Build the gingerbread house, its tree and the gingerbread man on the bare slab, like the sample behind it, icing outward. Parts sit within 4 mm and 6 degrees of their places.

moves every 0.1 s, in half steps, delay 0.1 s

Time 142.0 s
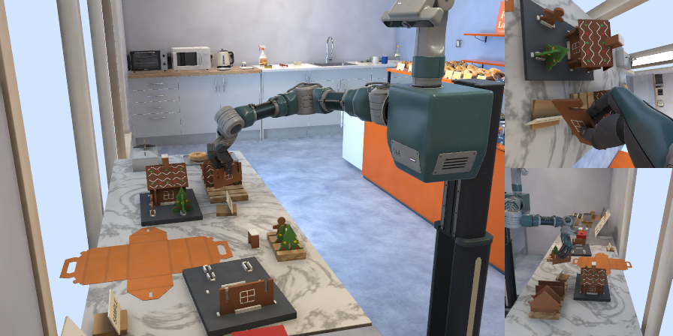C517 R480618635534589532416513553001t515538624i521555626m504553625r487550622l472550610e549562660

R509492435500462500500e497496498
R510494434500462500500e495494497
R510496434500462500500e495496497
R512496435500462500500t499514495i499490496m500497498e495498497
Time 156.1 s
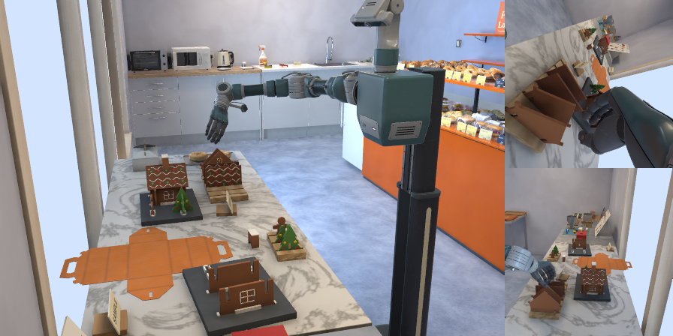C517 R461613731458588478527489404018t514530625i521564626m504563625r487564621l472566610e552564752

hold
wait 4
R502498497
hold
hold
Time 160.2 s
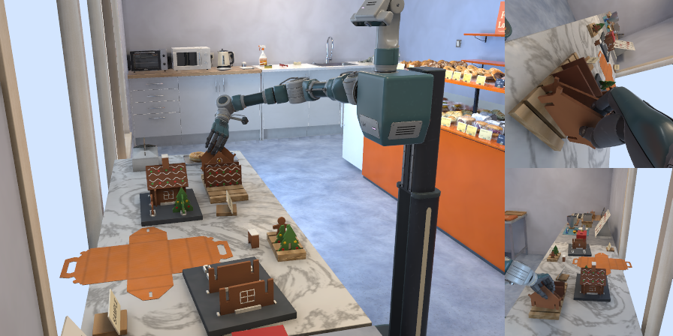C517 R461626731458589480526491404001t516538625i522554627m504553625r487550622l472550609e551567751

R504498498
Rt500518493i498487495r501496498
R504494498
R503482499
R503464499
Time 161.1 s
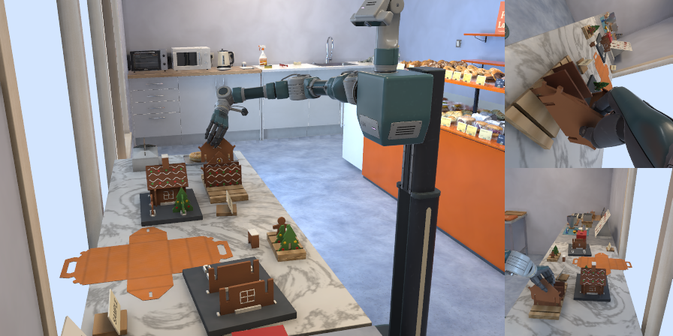C517 R461613731458589480526491404001t516538625i521555626m504553625r487549622l472550609e552563752

R502412497
R504412498t499518493m500499500e494472499
R504422498
R502432497
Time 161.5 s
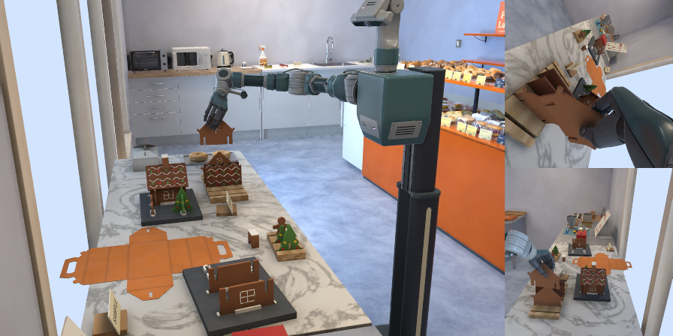C517 R461596731458589480526491404001t516538625i521555627m504553625r487549622l472550609e552559752

R502450497
R503466499
R504482498
hold
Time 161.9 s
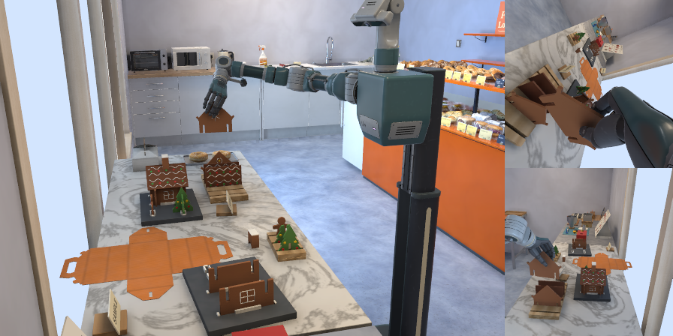C517 R461585731458589480526491404001t516538625i521555627m504553625r487549622l472550609e551556752

hold
hold
B501503500
B503510500
Rt498518493r501496498 B506521500
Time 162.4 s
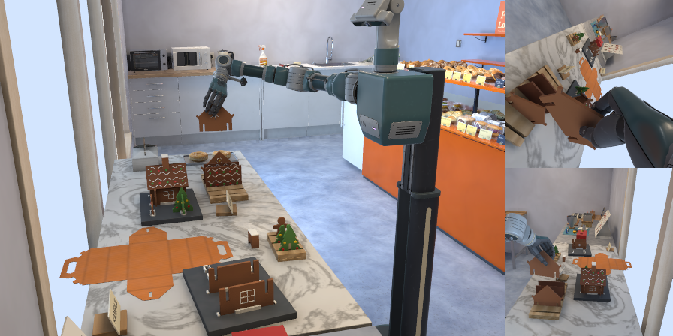C517 R461585731458588480527491404001t516538625i521555627m504553625r487549622l472550609e551556751

B510533500
B513543500
B515551500
B517557500
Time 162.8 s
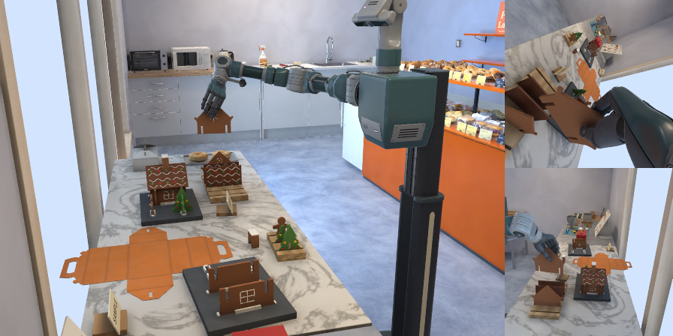C517 R460584715458589480527491404001t515538625i521555627m504553625r487549622l472550609e550556732

B518562499
B519564499
B519564500
B519562500
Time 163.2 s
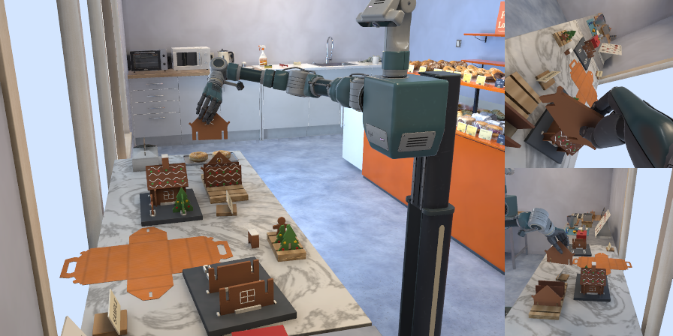C517 R459585691458589480526491404001t515538625i521555627m504553625r487549622l472550609e548556712

B517558500
B515553499
B513546500
B511537499
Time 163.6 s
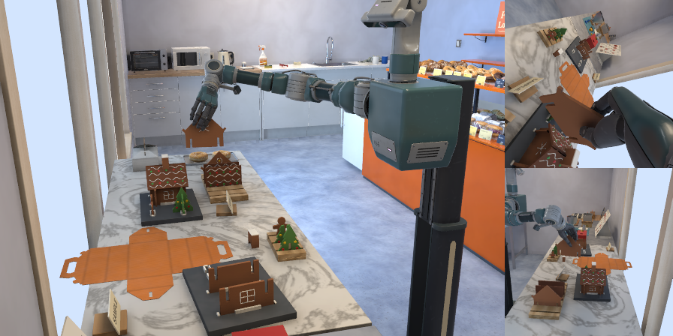C517 R457585662458589480526491404001t515538625i521555627m504553625r487549622l472550609e546556680

B508527500
B505516500
hold
hold
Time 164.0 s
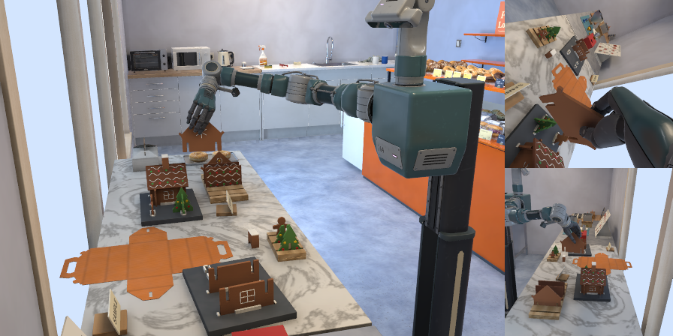C517 R456585652458589480526491404001t515538625i521555627m504553625r487549622l472550609e545556672

R506492487500504500500 B500500500
R507486465500506500500
R510482438502510501500
R512486423502516501500t497517493r501495498
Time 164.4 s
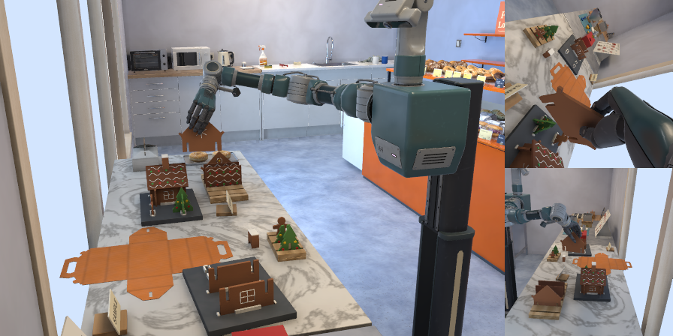C517 R456583648458589481523491403001t515538625i521555626m504553625r487549622l472550609e548556674

R515490411502522501500
R516494400502524501500
R517494391502524501500
R516496388500524500500
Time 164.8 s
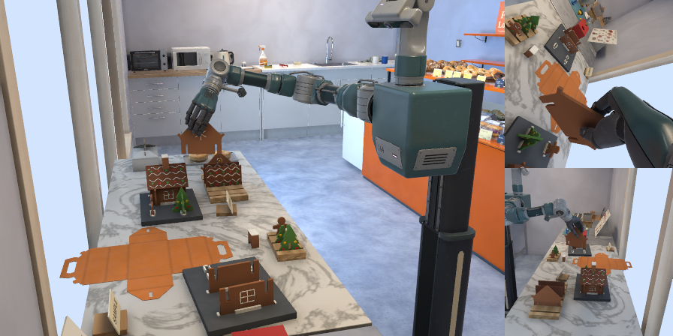C517 R458582631455589489510492401001t515538625i521554626m504553625r487549622l472550609e552556676

R517498391500526500500
R519500392500526500500m501500500
R519500392502526501500
R519502392503526499500e467484478
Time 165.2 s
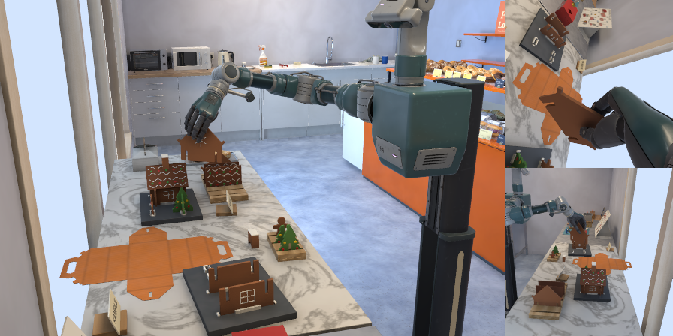C517 R461582608454589498491493401001t515538625i521554626m504553625r487549622l472550609e551556675

R518502389501526498500e457480471
R520502390500526500500e448482462
R519506392500526500500
R518504394500526500500
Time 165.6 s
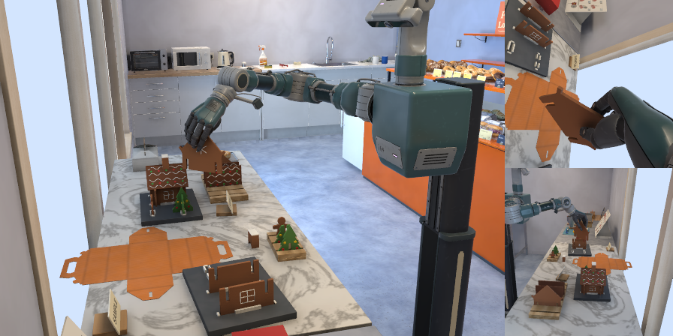C517 R464583586456589508473495404001t515538625i521554626m505554625r487549622l472550609e541553669

R519506392500526500500
R520508393500526500500
R520510393501526498500e434484413
R520510393503526499500
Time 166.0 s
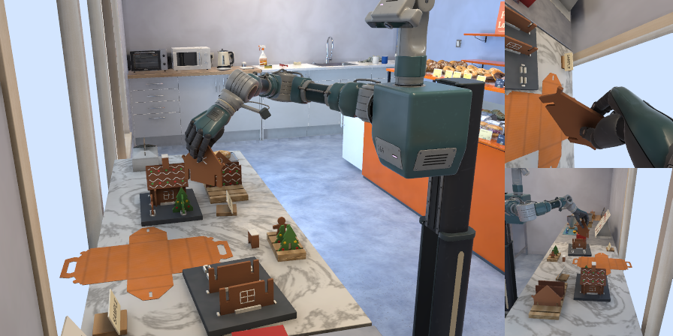C517 R468584563458589517455496411001t515538625i521554626m505554625r487549622l472550609e526551654

R520512393502526501500
R522516394500524500500
R521518396501524498500
R521520396501526498500m499500500r502494497e466496374
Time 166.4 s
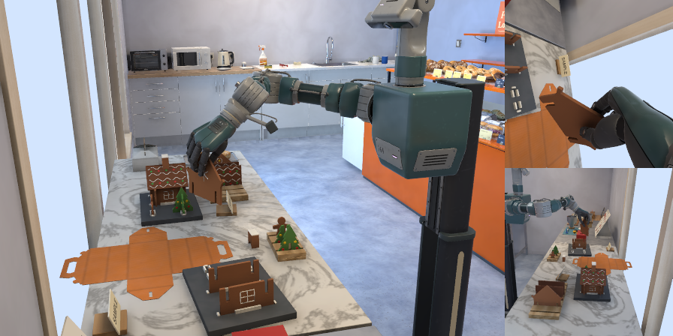C517 R472587541463589525439497421001t515538625i521554626m505554625r487549622l472550609e513549631

R521522396500526500500e476500373
R523524397500524500500e487504375
R524532400501524498500m500497498r501495497e497510374
R521536403502524501500
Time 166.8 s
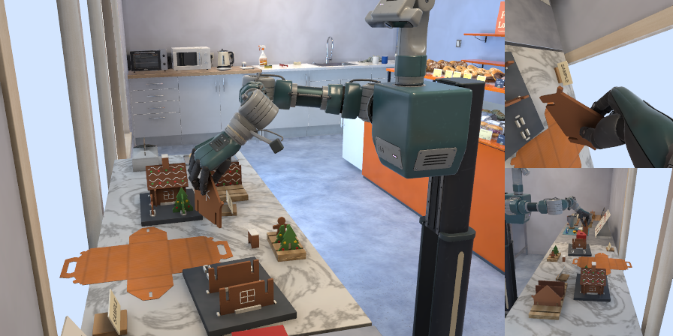C517 R476593519470590532425499433002t515538625i521554626m504554625r488549622l472550609e507548604

R520542409500522500500
R519548418500518500500r501497498
R514550438500514500500
R512550458500510500500
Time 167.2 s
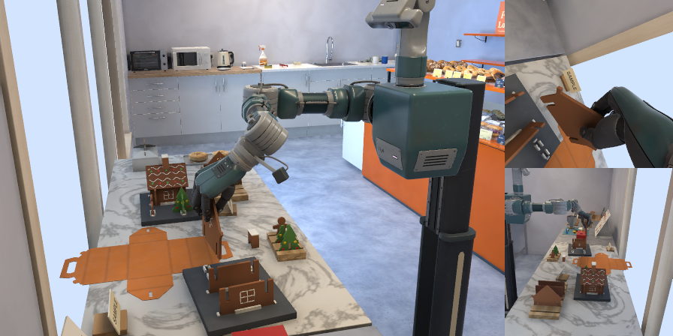C517 R480602500477590537415500447001t515537625i521554626m504553624r488548621l472550609e510553579

R508542479e510540471
R505530491e505536489
R503516499e502524497
hold
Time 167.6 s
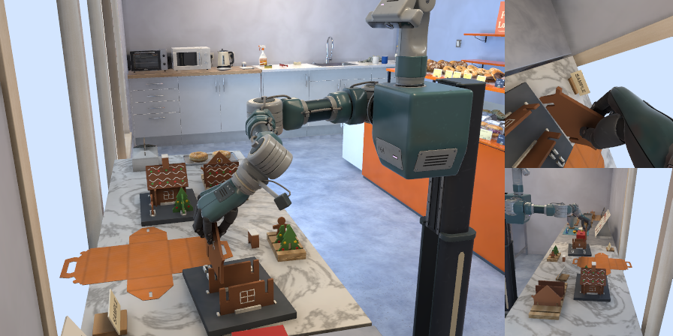C517 R481611494479590538413500451001t515538625i521554626m504553624r488549621l472550609e512562572

hold
hold
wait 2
R502498501
R502498504t498518493m500499499r500497498
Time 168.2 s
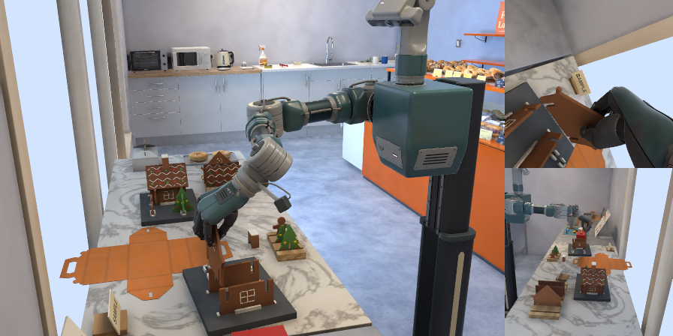C517 R481612494478590538413500451001t515538625i521554626m504553624r488549621l472550609e512562572

hold
R502498501
hold
hold
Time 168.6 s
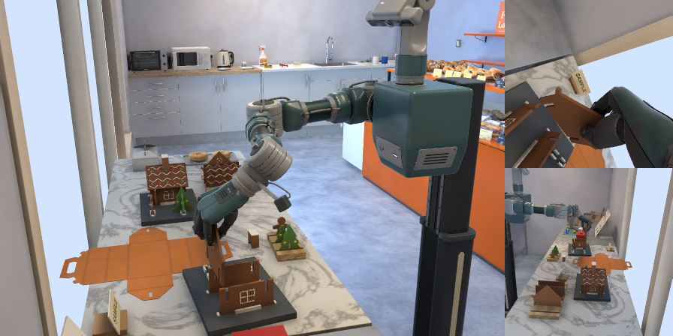C517 R481611494478590538413500451001t515538625i521554626m504553624r487549621l472550609e512562572

R512504503496500495500
R521508508493500489500
R516506508
hold
